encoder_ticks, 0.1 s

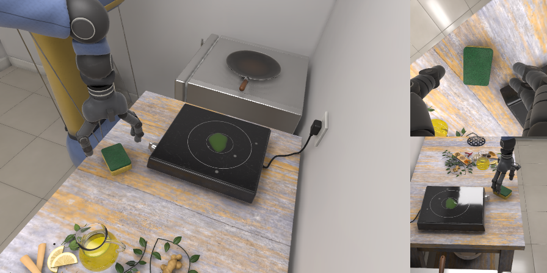R joints 120 81 -129 113 -79 0 67, 564 -618 86, 0 0 -100, 61 79 0, 118, tips 0 -71 176, 15 69 178, -15 69 178. Torso joints 740. Camera 938 -1048 679, -16 68 -71, 94 32 10
3410,2974,575,3330,1148,2043,2813,118,0,-71,176,15,69,178,-15,69,178,740

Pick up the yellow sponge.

3403,2972,573,3326,1156,2041,2810,117,0,-68,176,15,69,178,-15,69,178,740
